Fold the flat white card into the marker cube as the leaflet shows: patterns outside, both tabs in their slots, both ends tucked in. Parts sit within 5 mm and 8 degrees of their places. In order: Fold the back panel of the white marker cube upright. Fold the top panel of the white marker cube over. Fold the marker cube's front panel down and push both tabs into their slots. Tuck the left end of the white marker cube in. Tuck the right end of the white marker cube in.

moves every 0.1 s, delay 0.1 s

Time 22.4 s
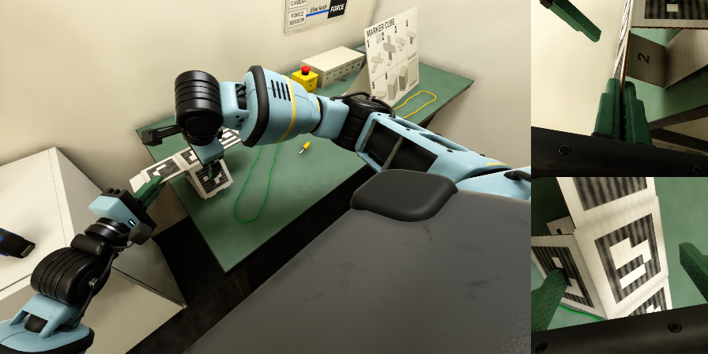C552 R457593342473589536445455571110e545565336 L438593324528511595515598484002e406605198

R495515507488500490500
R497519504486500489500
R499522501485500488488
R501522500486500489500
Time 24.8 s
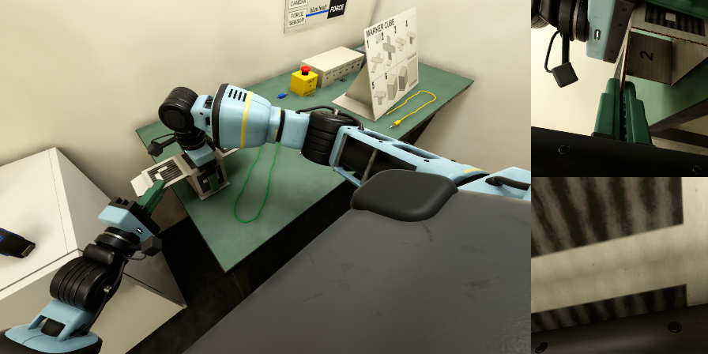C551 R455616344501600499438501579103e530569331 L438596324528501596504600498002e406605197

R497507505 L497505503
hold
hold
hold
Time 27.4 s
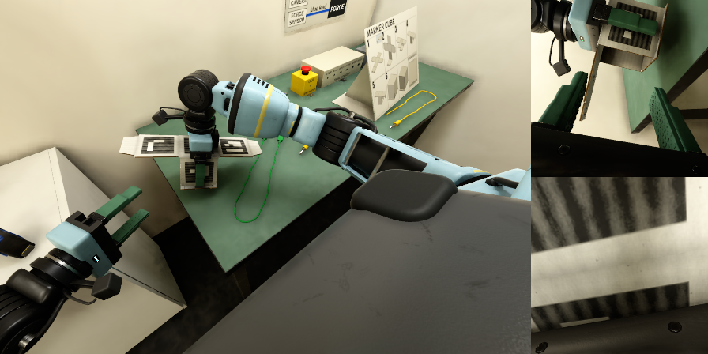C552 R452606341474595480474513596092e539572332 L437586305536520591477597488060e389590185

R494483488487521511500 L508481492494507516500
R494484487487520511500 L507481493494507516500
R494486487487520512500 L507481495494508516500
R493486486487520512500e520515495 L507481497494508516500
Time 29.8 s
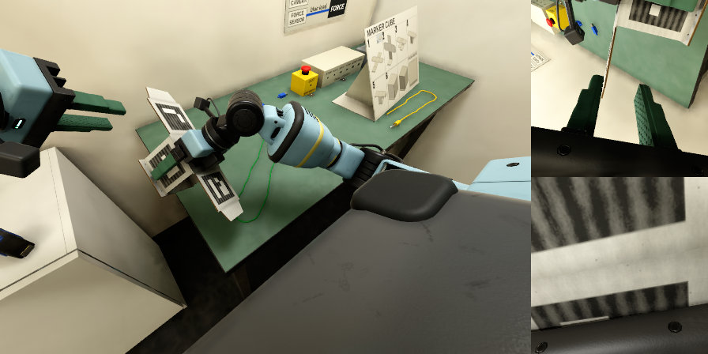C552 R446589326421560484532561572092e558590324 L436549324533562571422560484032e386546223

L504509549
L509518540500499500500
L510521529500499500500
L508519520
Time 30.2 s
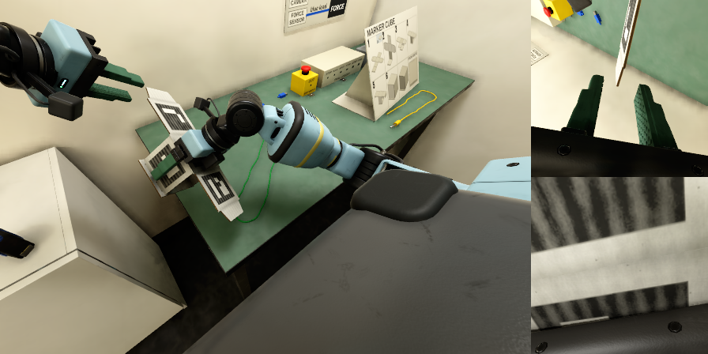C552 R446589326421560484532562572092e558590324 L437550344533563570422560484032e397544237

L507515515500499499492
L504509509497494493500
L501504503494487486500
L498502500490478476492
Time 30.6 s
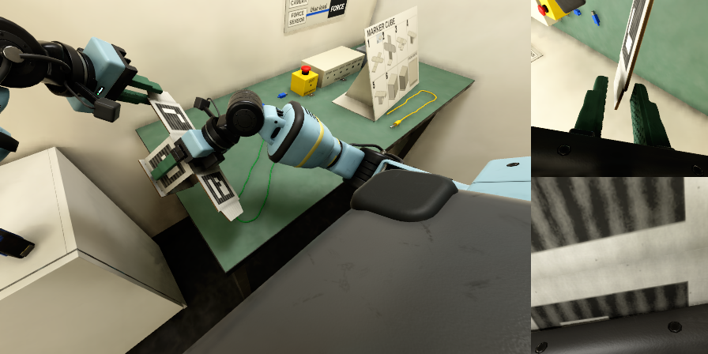C552 R446589326421560484532562572092e558590324 L440557351533563570425563480024e402546242

L496503498486471468500
L496505497483468463493
L497506497483467461500
L498506496482466461500
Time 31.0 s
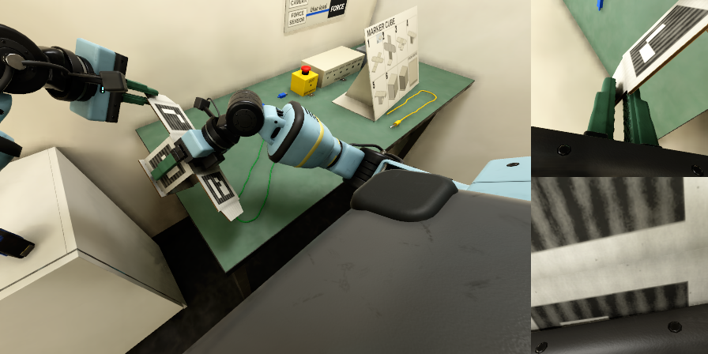C552 R446589326421560484532562572092e558590324 L439558351533562571473578444008e402549242

L499506495482465461500
L500505494482465460500
L501505494482466461500
L503505495483466462500
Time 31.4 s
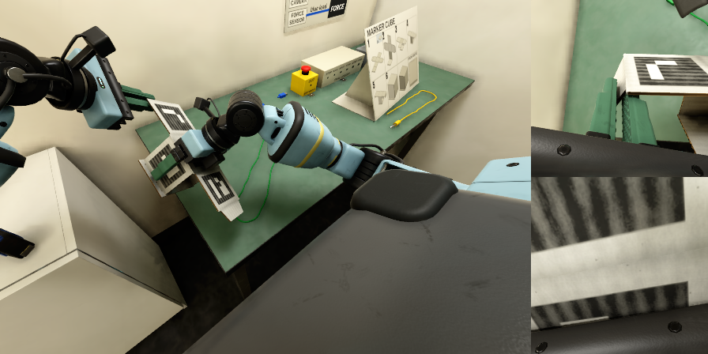C552 R446589326421559484532561572092e558590324 L438561349532562571549554431008e401553240

L505504495484468464500e499507497
L503503496489479475500
L501500498496492491507
L497497499503506507500
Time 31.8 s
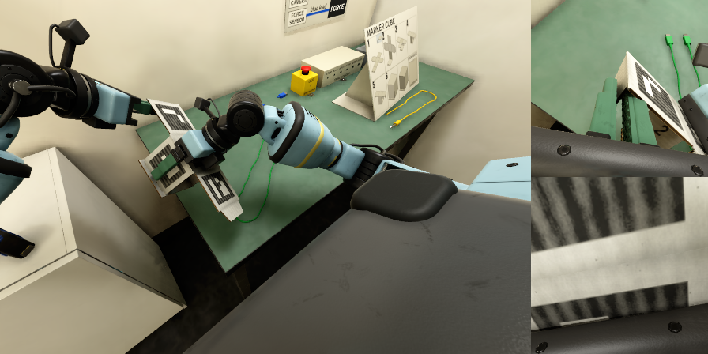C552 R446589326421559484531562572092e558590324 L439562347532562571589505455008e401556239

L493494500508517519497
L491489495507515517500
L491486487504508509500
L493485482499498498500
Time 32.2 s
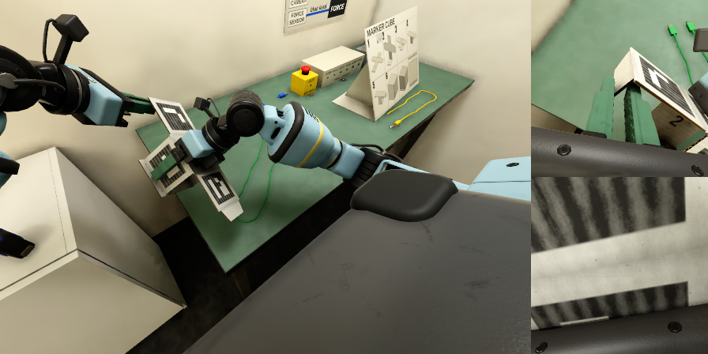C552 R446589326421559484532561572092e558590324 L437560346532563571579524443012e399554238

L496486481495491489520
L505483492496491490500
L515480505498496496500
L519489516500501501500
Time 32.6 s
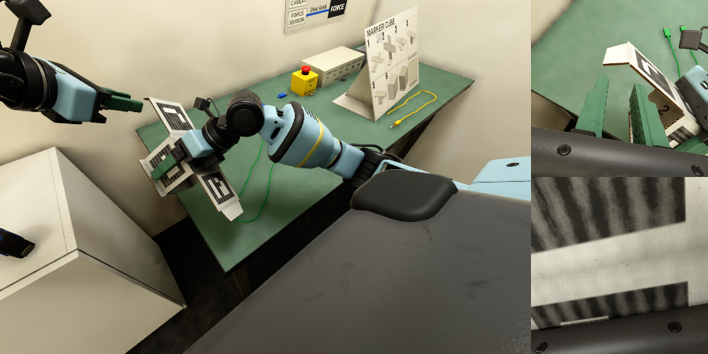C552 R446589326421560484532562572092e558590324 L436553340532562571585515449030e396552235

L514506521501503503500
L506519520500499499500
L499525515497493492500
L490525505493486484500
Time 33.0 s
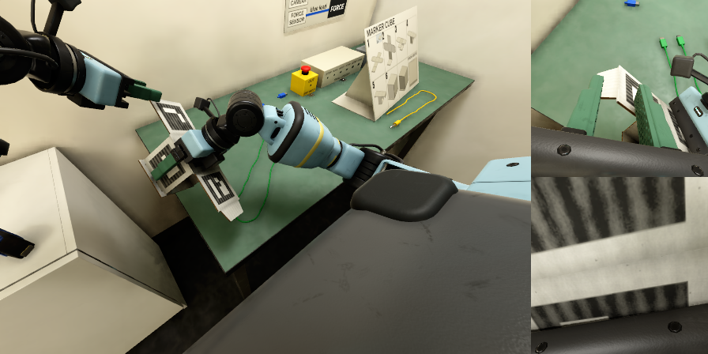C552 R446589326421560484532562572092e558590324 L442554347532563571584515448032e402550241

L483524495490480478492
L482523489488476473500
L485524486486473469492
L491522485486472468500
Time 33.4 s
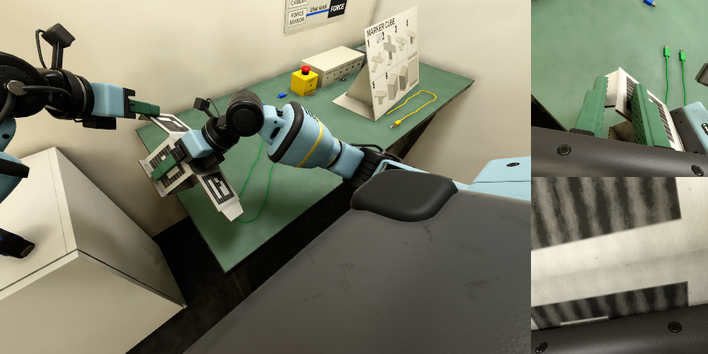C552 R446590326422560484532562572092e558590324 L436564347532563571595481474024e401558238

L496520484486472469500
L500517485487475471500
L503514486488478474500
L505512487490483480500
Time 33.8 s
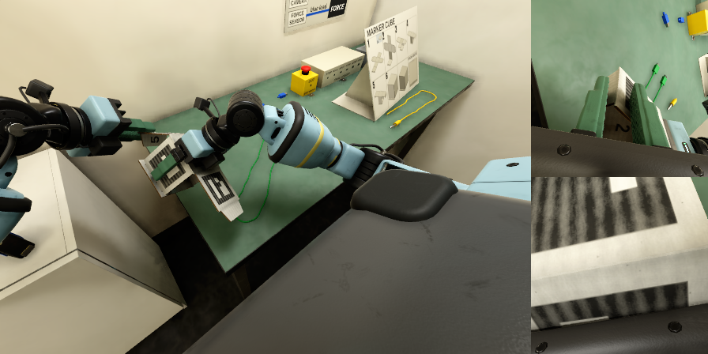C552 R446589326421559484532561572092e558590324 L433573340532562571577439519022e398568232

L507509489494488486500
L507506492496493491500
L505504495497497495500
L501503496499499498500
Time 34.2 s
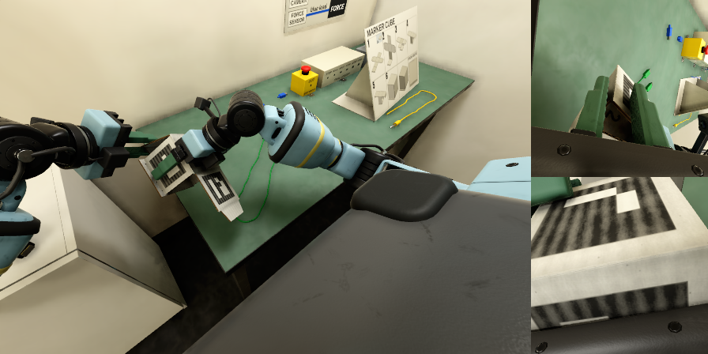C552 R446589326421559484532562572092e558590324 L435578335531563571555427540022e398574229

L498505496
L496507496
L494508495500500500504
L497507494
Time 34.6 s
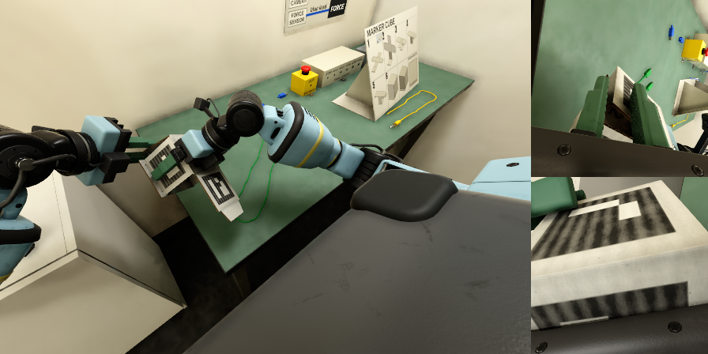C552 R446590326421560484532561572092e558590324 L435580334532563571553426541022e398576227

L502506494
L504505494
L504504495
L503502497
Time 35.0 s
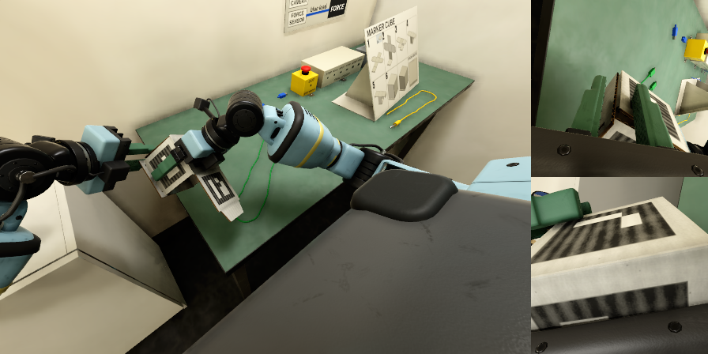C552 R446590326422560484532561572092e558590324 L435582331532562571553426541027e397578224

hold
L497496497499501500500
L491490494
L486480486500501501500
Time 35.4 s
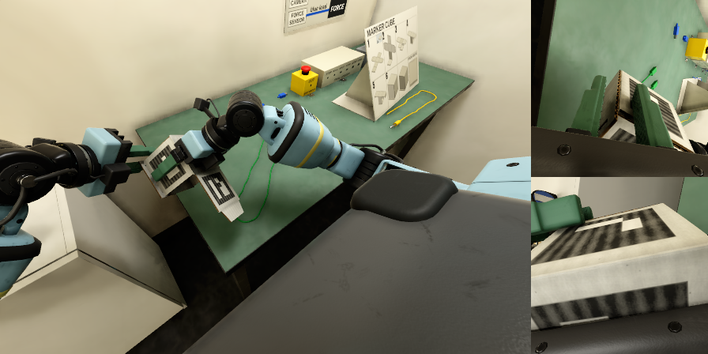C552 R446589326421560484531561572092e558590324 L435582330532563571553426542027e397578224

L485473476501503503500
L493471468503506507500
L504473465505510511500
L516477466506512514500
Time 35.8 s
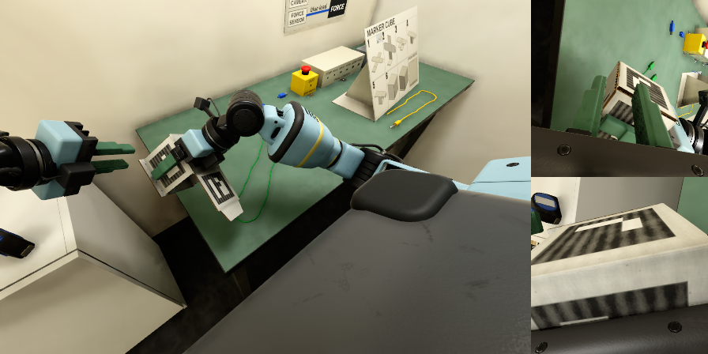C552 R446589326421559484532562572092e558590324 L430572321532563571559428537027e390574218

L524481468506513514500
L524488476505510511500
L517495486503506507500
L510499495501504503500
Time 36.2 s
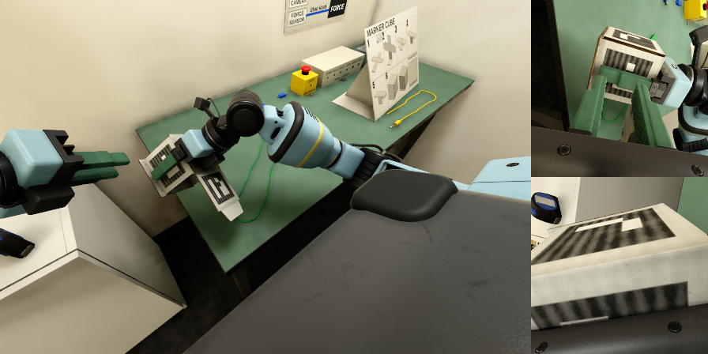C552 R446589326421559484532562572092e558590324 L438564307531563571577439520027e386570213

hold
L501500500
hold
L500500500500500500505
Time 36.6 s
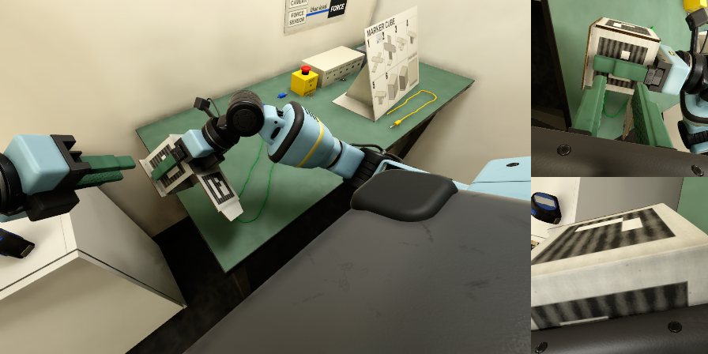C552 R446589326421560484532562572092e558590324 L440564306532563571579441517027e386570213

L503502497
L508504493
L517507486
L526511479501499500500
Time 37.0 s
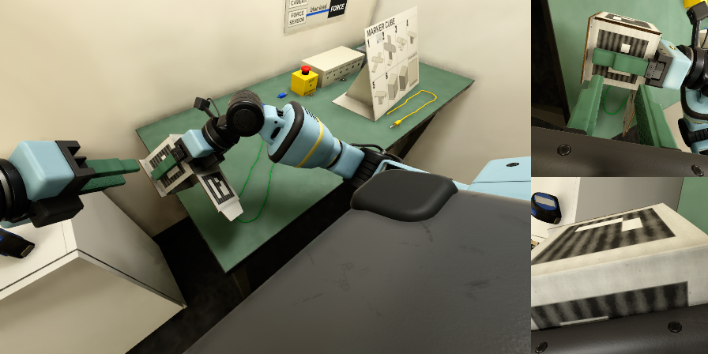C552 R446589326421560484532562572092e558590324 L443565304532563571579441517032e386571212

L534516474
L540520472
L543524476e512517506
L544528482
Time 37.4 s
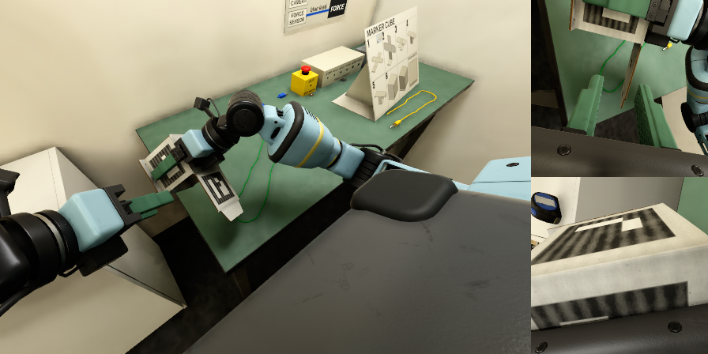C552 R446589326421560484532562572092e558590324 L458573292531562572579441517032e389577212

L540532496500500501500
L535535510
L526532520
L516525523
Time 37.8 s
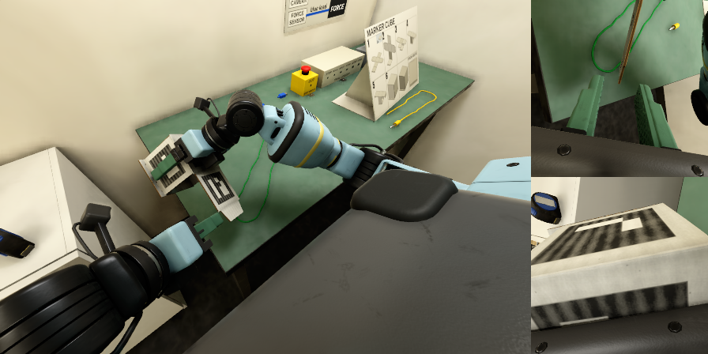C552 R446589326421560484532562572092e558590324 L474587292531563572579442517032e398587217

L509519521e511506507
L507515518501500500492e508503506
L504509511503505506500
L501503503505511513492
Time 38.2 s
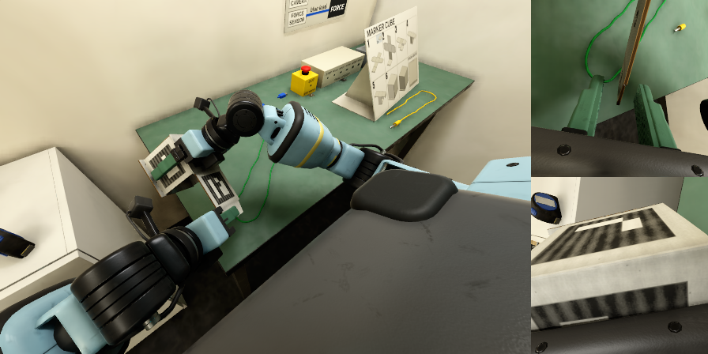C552 R446589326421560484532562572092e558590324 L479595301531562572580442516024e404591220

L497501500510519523492
L496502500514527531500
L495502500516532537493e478463505
L493502501516533539500e479458506
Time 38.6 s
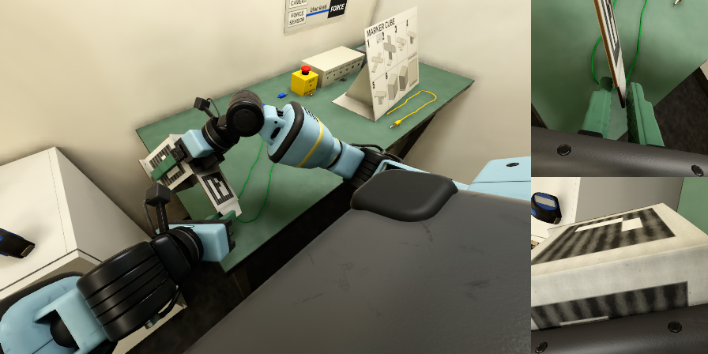C552 R446589326421559484532562572092e558590324 L478596301530562573595477480010e399583222

L493502501517535540500e481456505
L493501502517536541500e485455506
L493500503517536542500e489453507
L494498504517536542500e494452509
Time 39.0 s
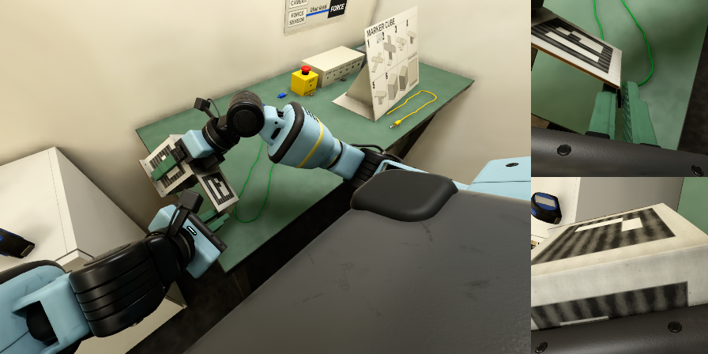C552 R446589326421559484532562572092e558590324 L474596302531562572566541437008e391565225

L495497504517535541500e497452509
L496497504516532537500e502456509
L498497502510521524500e503470506
L499499499503507509505
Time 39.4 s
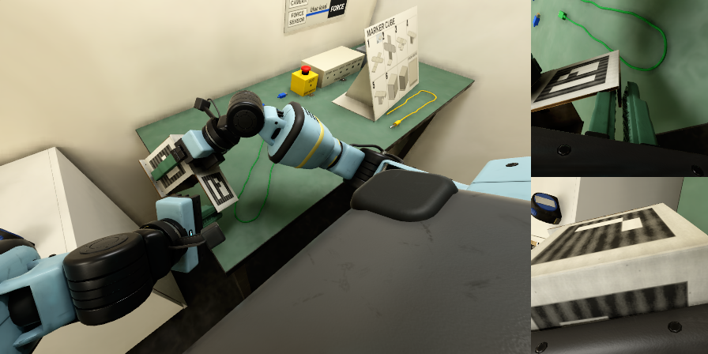C552 R446589326421559484532562572092e558590324 L472595305531562572498577436009e390544229

L501500495497494493500
L501501491492484481500
L497495487492485482500e492516487
L495488483496492490500e491500486
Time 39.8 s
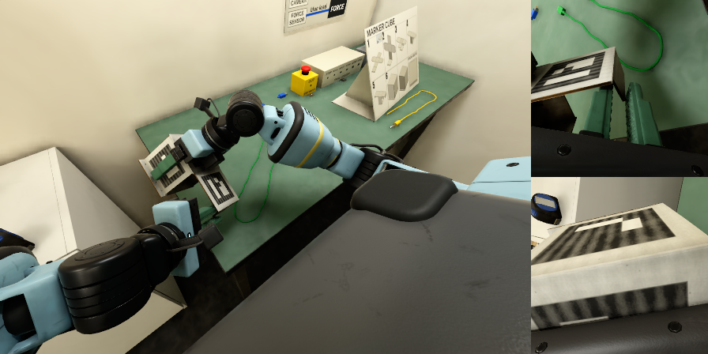C552 R446589326421560484532562571092e558590324 L472595302531562572515572432014e389547227

L492483483501501502500e491484487
L492483486504509511518e492473489
L505484492504509510500e500478501
L522485497e511489517
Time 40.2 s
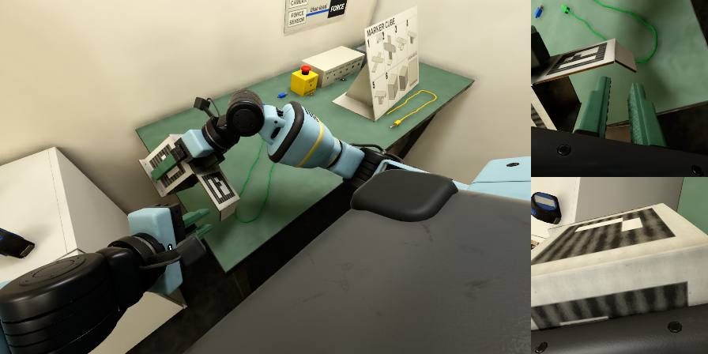C552 R446589326421560484532562572092e558590324 L469588295531562572509574433026e385541222

L525496506500499499500e516501524
L518510516499497497500
L507520519500500501500
L497523518503506507500
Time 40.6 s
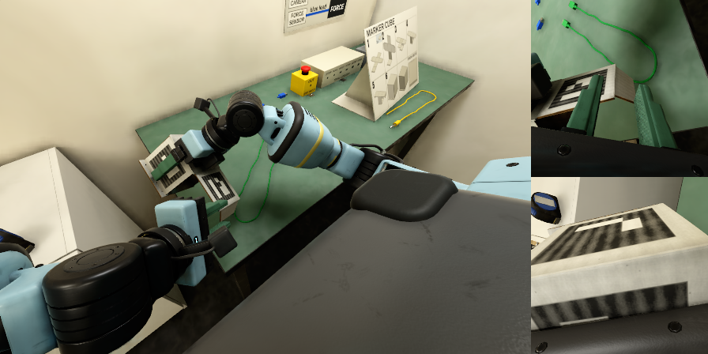C552 R446589326421560484532562572092e558590324 L478588299531562572509574433032e390541230

L486521511507514515500
L477517504510520523492e493482491
L471513502512524528500
L469510504513527532500e493480488
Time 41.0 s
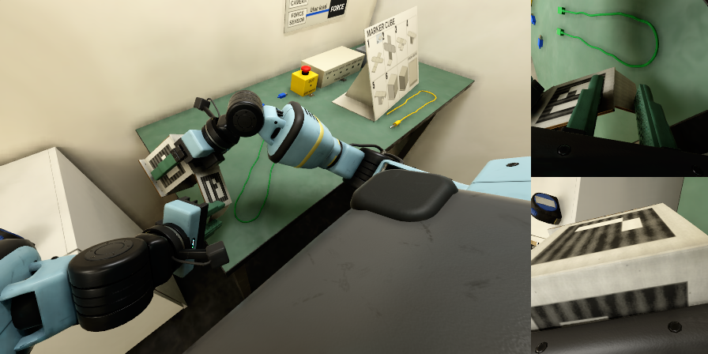C552 R446589326421559484532562572092e558590324 L471597303531562572474579444025e391540230

L472505507514528533500e493491488
L475501509514527532500e492495488
L479498510513525529500e495495491
L483495511511522526500e498492495
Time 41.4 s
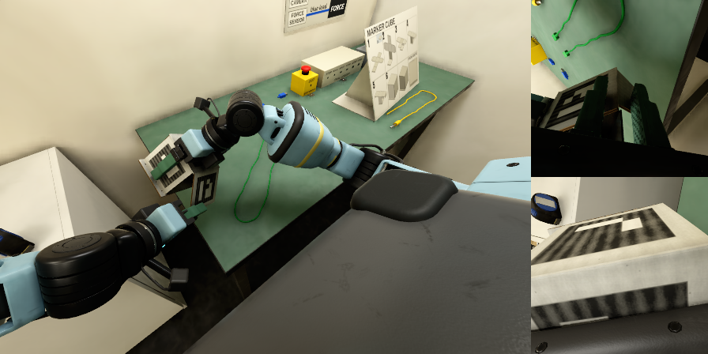C552 R446589326421560484532562572092e558590324 L460599306532562572423561481024e387534225

L487493511509517521500e500492498
Re500503501 L490494510506511514497e500493500
L493493508504507509508e501492501
L495496505502504505500e501493501
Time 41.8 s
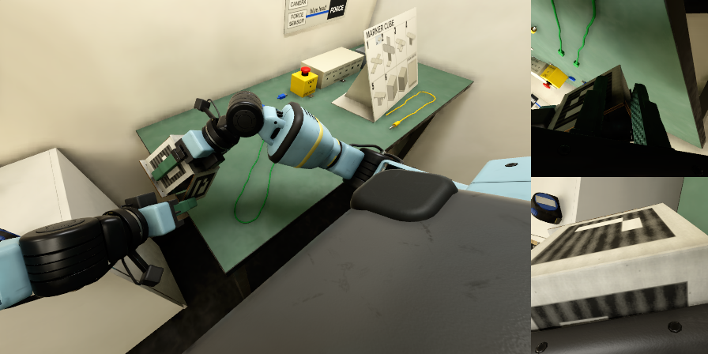C551 R446590326421560484532562572092e558589324 L454597311531562572408539507021e387531223

L495497503501502502500e500495499
L493501502
L491505500
L489504501500500500504
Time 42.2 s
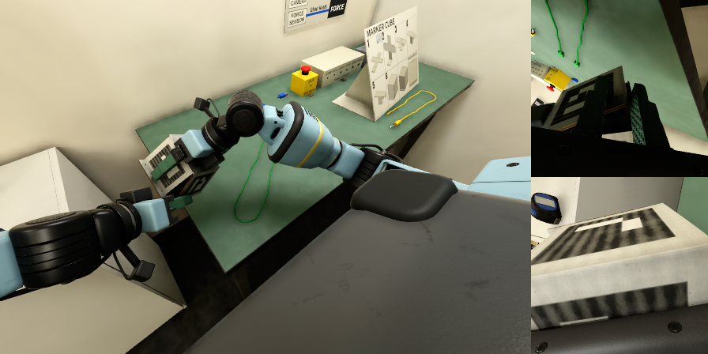C552 R446589326421559484532562572092e558590324 L452596312532563571407536510022e387529223

L490501503
L493498505
L495497505
L496496505
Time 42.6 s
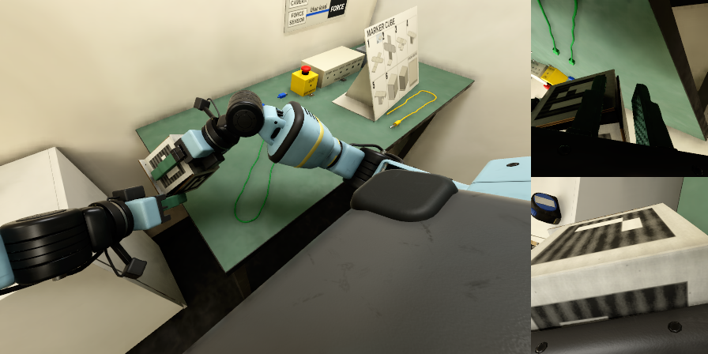C552 R446589326421559484532562572092e558590324 L449596313532563571407536510027e387528222

hold
hold
L499498494
L497496485
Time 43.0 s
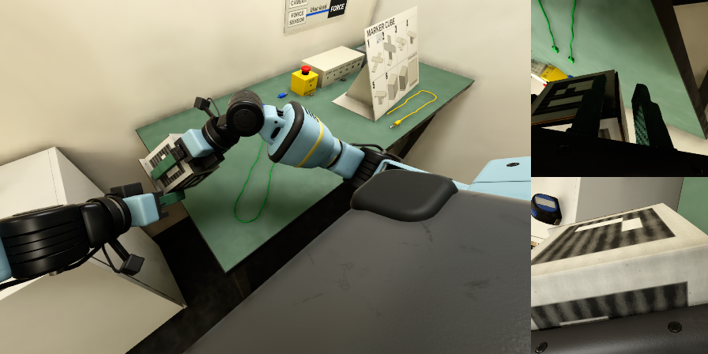C552 R446589326421559484532562572092e558590324 L448595314532563571407535510027e387526223

L494488475500499499500
L491479469499497497500
L491472469498496496500
L493471472498496495500e496472469
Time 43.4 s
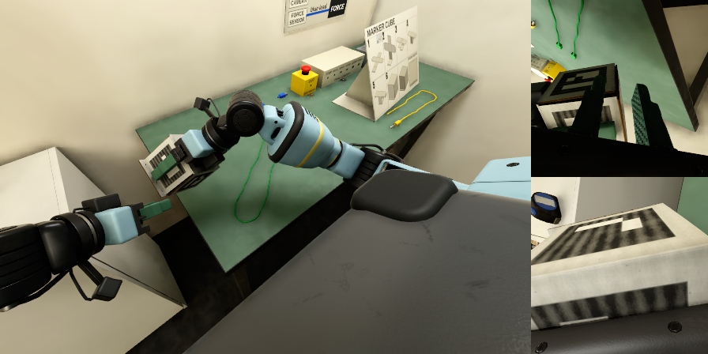C552 R446589326421560484532562572092e558590324 L445589303531562572408538507027e383523213

L495476479498496495500e498478475
L497484487498497497500e498489483
L499493494
L500498498499500499500
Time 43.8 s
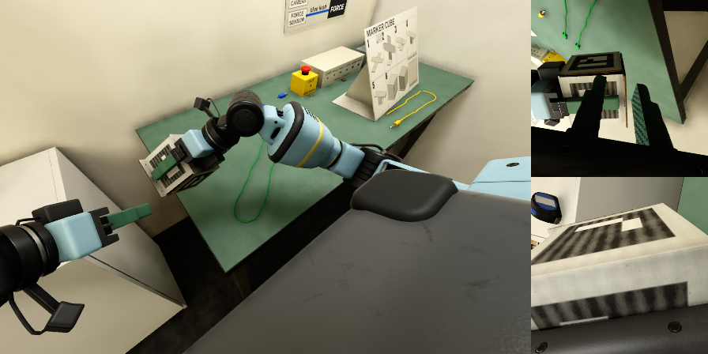C552 R446589326421560484532562572092e558590324 L443580295531562572410543501027e381515202

hold
hold
R500501502502498499500 L498499498
R501502504504494497500 L494498495e496503490
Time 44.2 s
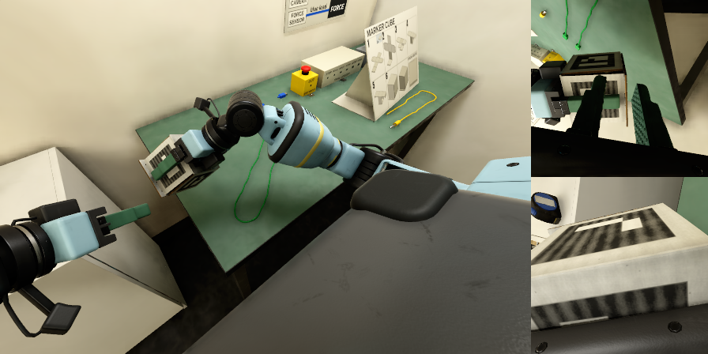C552 R446589326421560484532561572092e558590324 L443579295532562571410544501027e381515201

R503504508506489494500 L488496491e494505482
R504507511509485491500 L482494487e493502473
R505509514512481490500 L477491483e495500468
R507510516514478488500 L476491481e495501464
